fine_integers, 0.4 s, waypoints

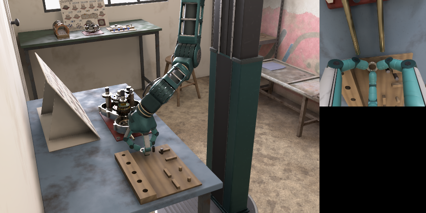R 385 189 814, 0 0 -100, -79 61 0, 21, tips 0 -20 136, 16 9 136, -16 9 136. Base. Camera 714 1111 1451, -36 -83 -43, -91 41 -3
38528,18880,81401,13922,-28153,-18,2148,0,-2008,13605,1616,933,13621,-1591,919,13622,0,0,0

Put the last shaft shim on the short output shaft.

38426,16294,92528,12810,-28660,40,628,0,-1776,13471,1228,740,13381,-1202,725,13382,4,0,0
